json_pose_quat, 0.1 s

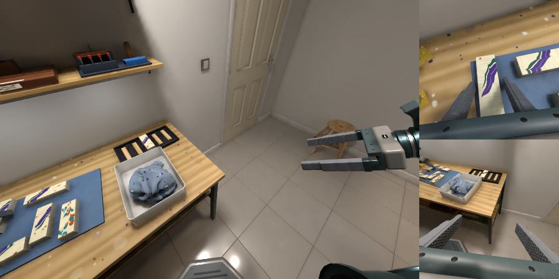R 393 -344 349, 47 63 -62, 74 -67 -12, 128. L 420 859 41, 51 21 -83, 39 -92 1, 66. Base. Camera 135 -7 675, 73 -7 -68, -10 -100 0
{"right": {"position": [0.393, -0.344, 0.349], "rotation": [0.226, -0.833, -0.341, -0.372], "gripper": 0.128}, "left": {"position": [0.420, 0.859, 0.041], "rotation": [0.056, -0.938, -0.192, -0.285], "gripper": 0.066}, "base": [0.000, 0.000, 0.000]}

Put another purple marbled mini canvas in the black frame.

{"right": {"rotation": [0.226, -0.833, -0.341, -0.373]}, "left": {"position": [0.424, 0.861, 0.034], "rotation": [0.057, -0.937, -0.192, -0.285]}}
